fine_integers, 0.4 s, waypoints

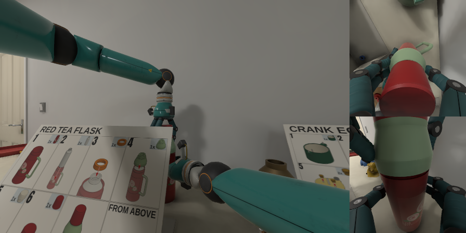R 480 366 117, 31 93 -20, 95 -31 1, 70, tips 0 -47 145, 12 40 146, -12 40 146. L 477 369 194, 0 0 -100, 100 6 0, 69, tips 0 44 145, 12 -42 147, -12 -43 147. Base. Head 41 0. Camera 176 59 291, 75 66 0, 66 -75 0
48013,36603,11678,-16012,-11728,-13249,7014,0,-4740,14522,1151,3953,14563,-1151,4015,14584,47733,36918,19361,21533,22834,-59,6907,0,4364,14532,1151,-4241,14659,-1152,-4264,14659,0,0,0,7152,15

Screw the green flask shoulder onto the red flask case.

48047,36608,11475,-16041,-11743,-13225,5540,0,-1527,14024,1152,1484,14013,-1151,1527,14043,47686,36979,19242,29270,11163,-107,5408,0,1287,13854,1152,-1840,14260,-1152,-1878,14254,-20,3,0,7152,1
